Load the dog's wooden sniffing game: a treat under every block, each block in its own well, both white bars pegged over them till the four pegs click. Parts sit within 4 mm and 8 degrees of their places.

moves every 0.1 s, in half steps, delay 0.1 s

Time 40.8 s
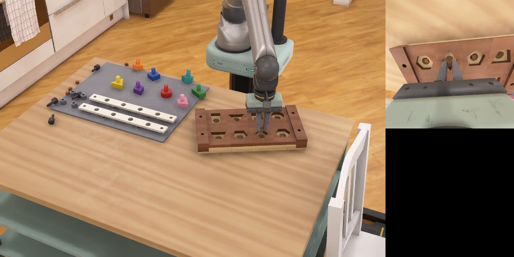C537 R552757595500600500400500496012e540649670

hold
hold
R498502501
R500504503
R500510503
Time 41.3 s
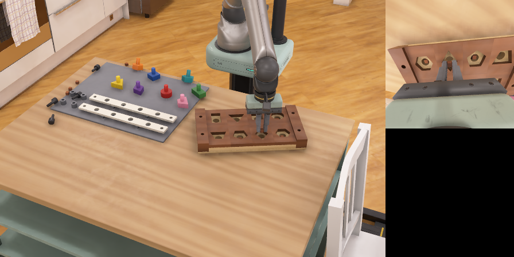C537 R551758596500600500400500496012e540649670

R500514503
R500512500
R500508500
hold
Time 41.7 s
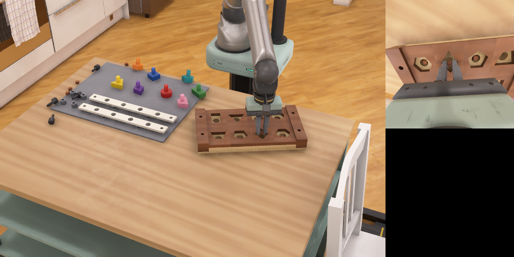C537 R552760596500600500400500496012e540649669

R500502500500500500503
hold
hold
hold
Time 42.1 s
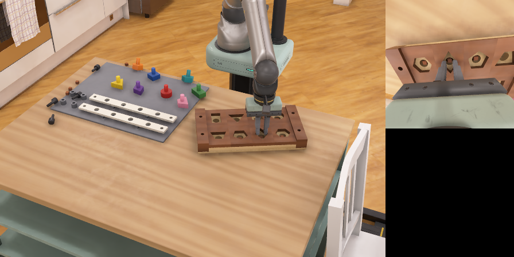C537 R552761596500600500400500496015e540650669

hold
R500496500
R498492501
R496484501
R488478505500502500500
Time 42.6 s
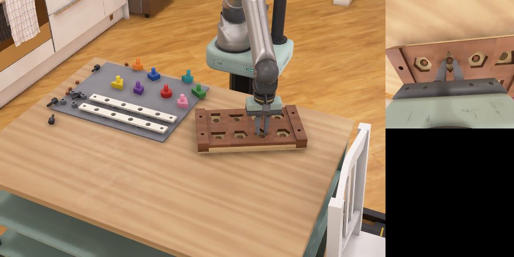C537 R551760596500600500400500496015e540649669

R474476512500508500500
R456474520500512500500
R434478528500518500500
R417484536500522500500
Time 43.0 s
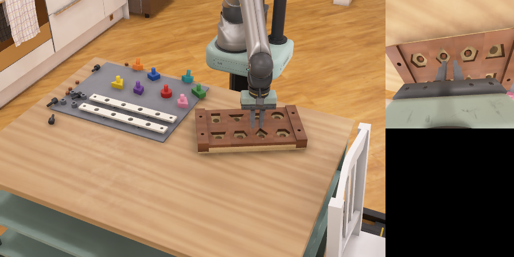C537 R546755598500600500400500501015e538645673

R408490541500524500500
R405494543500526500510
R402496543500526500500
R402498543501526502500
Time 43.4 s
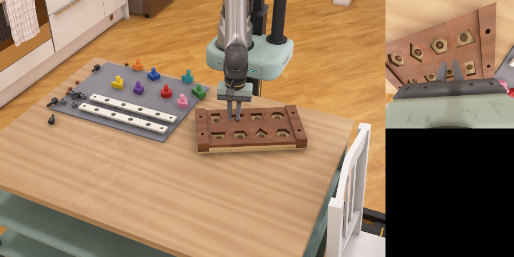C537 R526752607500600500402500520024e530640680

R401500544503528500500
R402500543500528500500
R399500543500526500500
R402500543500526500500
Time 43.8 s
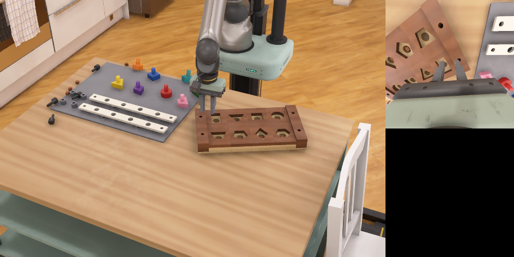C537 R504752616500600500408500540025e523637685

R402500543500526500500
R402500543500526500500
R399500543500526500500
R399500543501526502500
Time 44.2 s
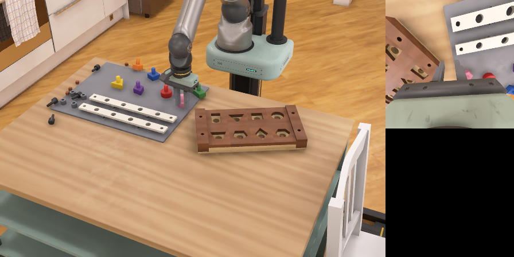C537 R483752626501600500418501557025e515637688

R402500543501526502500
R402500543500528500500
R401500544500528500500
R401500544500526500500
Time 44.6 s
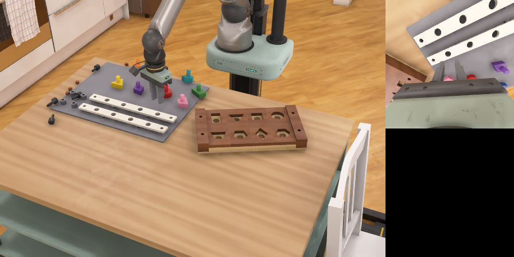C537 R461752635500600500431500573025e507638690

R402500543500526500500
R402500543500526500500
R401500542501526502500
R399500543501526502500
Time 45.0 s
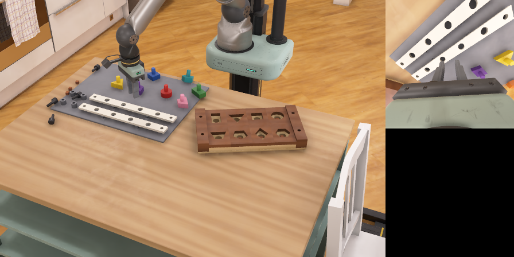C537 R439752644501600500447501585025e497643692

R402500543498526501500
R402500543498526501500
R402500543500526500500
R402502543500528500500
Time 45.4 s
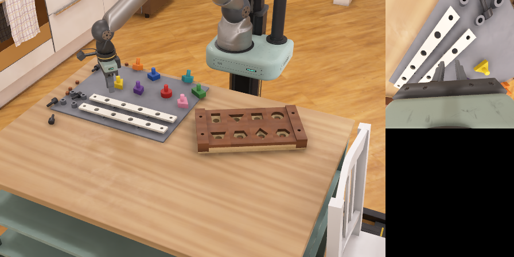C537 R417752654500600500465500594025e486650693

R401504544500528500500
R402506543500526500500
R405512540501524502500
R408514541500524503500
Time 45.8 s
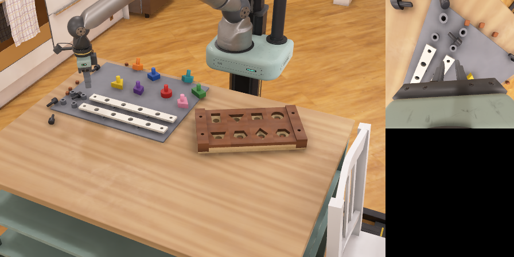C537 R395752663501600500485500599025e473661695

R421514534498522501500
R437512528500518500500
R459508517500510500500
R477506510498506501500
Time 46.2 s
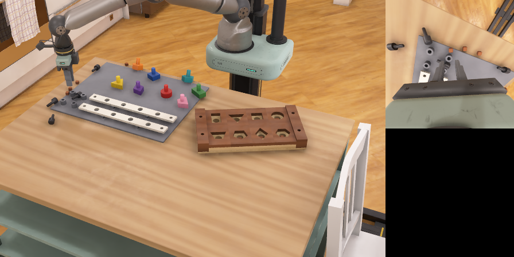C537 R378755671501600500502500600025e461677699

R488500505
hold
hold
hold
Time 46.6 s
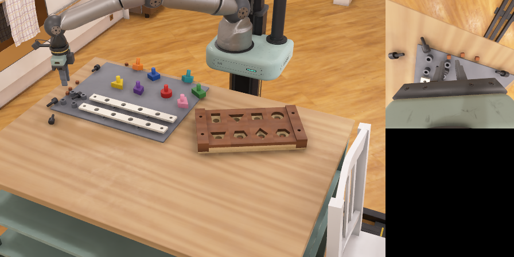C537 R374756672500600499504501600025e459680700

R500504497
R499506498
R499514498503502500500
R499520498
R499528496
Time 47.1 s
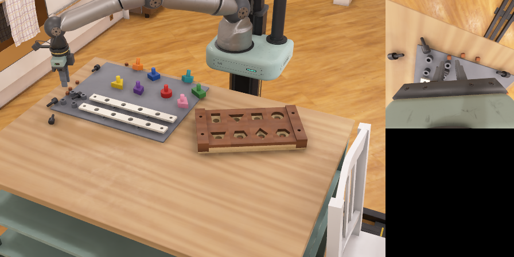C537 R374757672500600500505500600025e458681700

R499532498
R499534498
R500530500
R500522500
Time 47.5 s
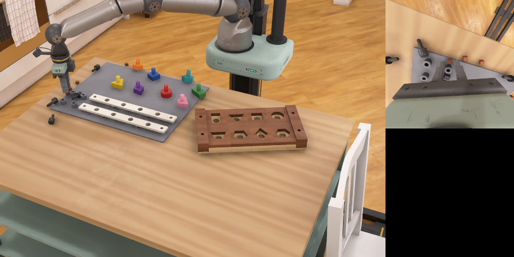C537 R374764671500600501505499600025e458685699

R500512500
hold
hold
R500500500500500500485
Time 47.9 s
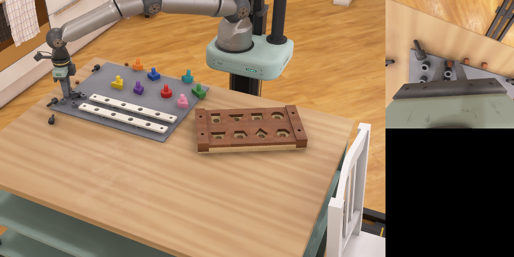C537 R374767671500600501505499600025e457686699

hold
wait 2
R500500500500500500497
R500496500
R500492500
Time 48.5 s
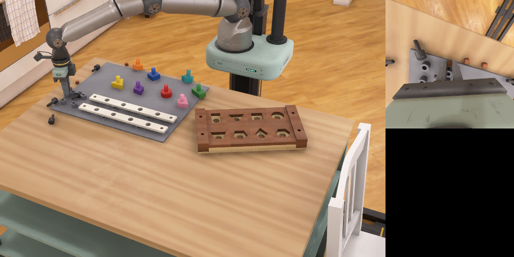C537 R374767671500600501505499600012e457686699

R502484499
R507476496
R522466489
R535460480
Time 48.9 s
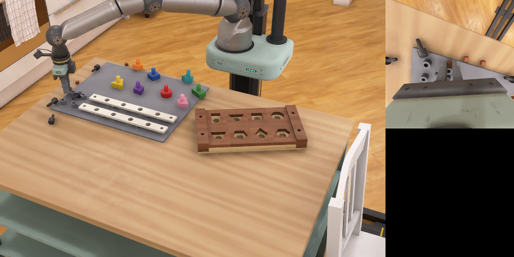C537 R375764671500600501505499600012e458684699

R553456469
R566458463500498500500
R578462456e562430470
R584472453
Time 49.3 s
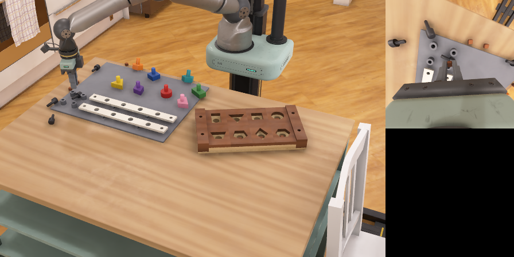C537 R386755665500600500505500600012e467670695

R587482450
R588488452500498500500
R591494449
R591498449502498499500
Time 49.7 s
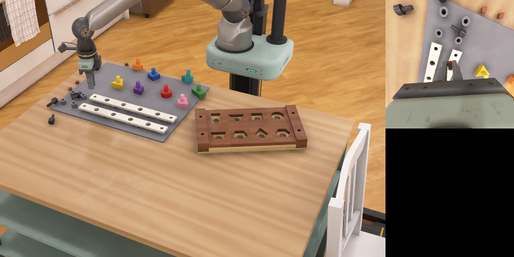C537 R405750655499600500504500600012e481657689

R590500448502498499500
R590500448
R591500449499498498500
R591500449
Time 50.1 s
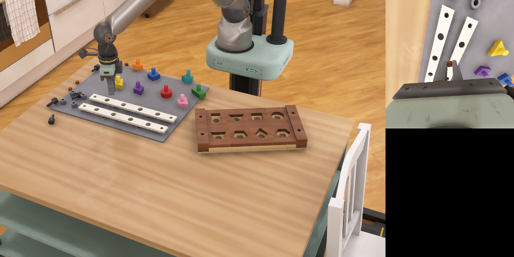C537 R425750644499600501502499600012e493650685

R591500449500498500500
R590500451
R590500451500498500500
R590500448
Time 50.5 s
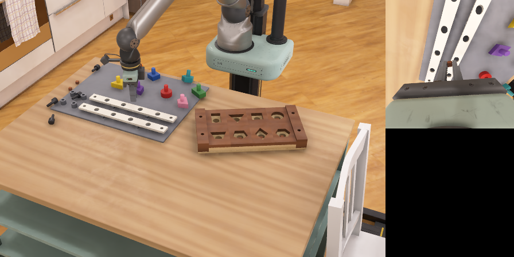C537 R445750633499600500501500600012e505645683

R590500448502498499500
R590500448
R590500451499498498500
R591500449
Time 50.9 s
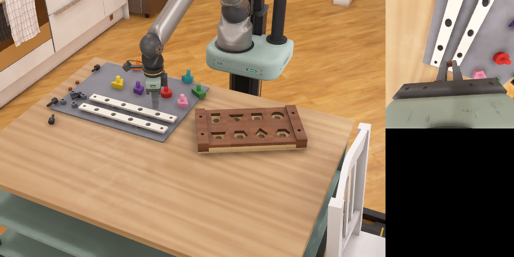C537 R465750621500600501500499600012e515644679

R591500449500498500500
R591500449
R591502449500498500500
R591504449
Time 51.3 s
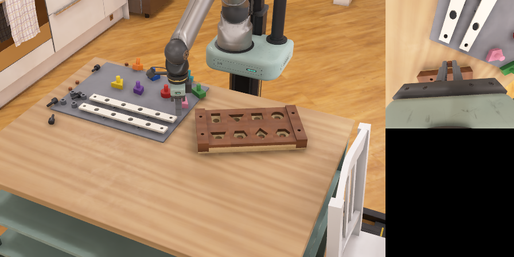C537 R485750611500600501498499600012e524644676

R588506449499498498500
R585510452
R575516458500498500500
R563520466
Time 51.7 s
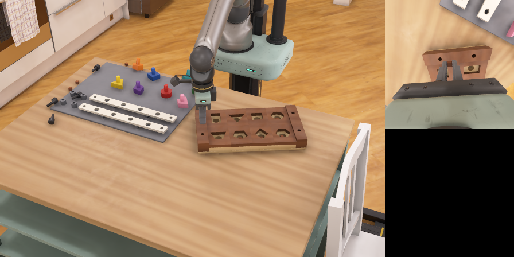C537 R505751600500600500497500600012e533647672

R544522475
R527522485
R512518492
R503510497
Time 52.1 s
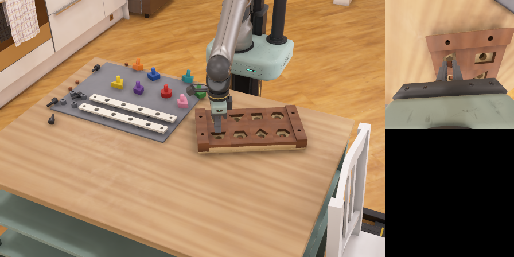C537 R515756594500600501497499600012e537651668

R500504500
hold
hold
R501502502
R500506503
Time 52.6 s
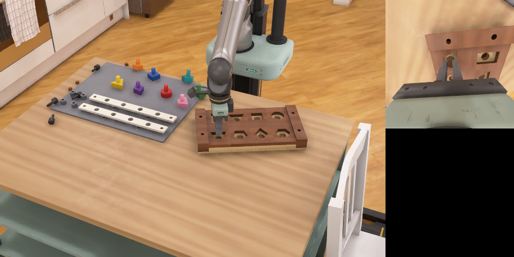C537 R516757594500600500496500600012e538652667

R500510503500498500500
R500516503
R501520502
R501522502
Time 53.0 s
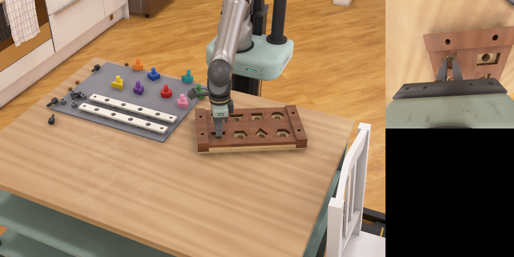C537 R516760594500600500496500600012e537652667

R500518500
R500510500
R500504500
R500502500500500500503
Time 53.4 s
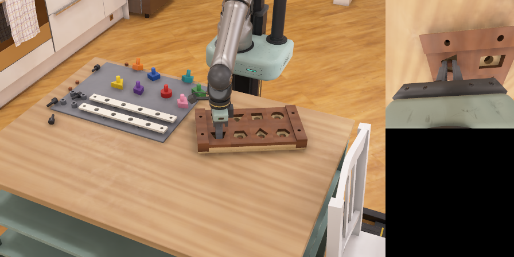C537 R516763594500600500496500600012e537654666

hold
hold
hold
hold
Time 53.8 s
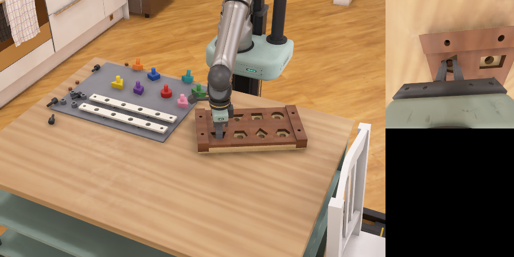C537 R516764594500600500496500600015e537654666

R500496500
R500492500
R500484500
R498476501
